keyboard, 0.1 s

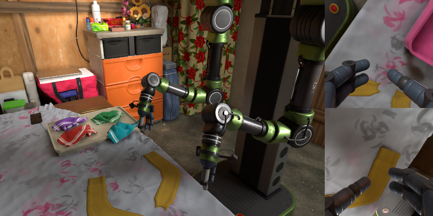R -83 544 947, 1 100 0, 38 -1 92, 25, tips 0 -21 144, 12 22 146, -12 22 146. L 149 543 586, 1 100 0, -38 0 -92, 26, tips 0 21 144, 12 -22 146, -12 -22 146. Base. Camera 1192, 0 41 91, 100 0 0

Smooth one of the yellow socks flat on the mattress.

R> a11 f3 s14 e1 z11 L> a16 f3 e1 z10
